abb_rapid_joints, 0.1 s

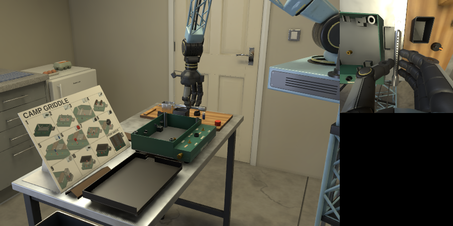R joints -38 50 -31 114 52 29 39, 639 134 132, 2 0 -100, 34 -94 1, 9, tips 0 -16 175, 30 16 178, 0 16 178, -30 16 178. Torso joints 701. Base. Camera -404 1228 611, 70 -64 -33, -68 -74 -1
MoveAbsJ [-37.9,50.2,-30.9,113.9,52.2,29.4,39.0], vmax, fine, tool0;
g_MoveTo 9.0;
Set_thumb [0.0,-16.4,175.0];
Set_index [30.3,15.8,177.5];
Set_middle [0.0,15.9,177.5];
Set_ring [-30.3,16.0,177.6];
Set_torso [701.3];
Set_base [0.0,0.0,0.0];

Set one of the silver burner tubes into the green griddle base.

MoveAbsJ [-44.1,49.8,-31.3,114.2,51.9,29.9,45.1], vmax, fine, tool0;
g_MoveTo 0.0;
Set_thumb [0.0,-5.1,170.6];
Set_index [30.3,9.4,175.3];
Set_middle [0.0,9.4,175.3];
Set_ring [-30.3,9.4,175.3];
Set_base [-0.2,0.0,0.0];
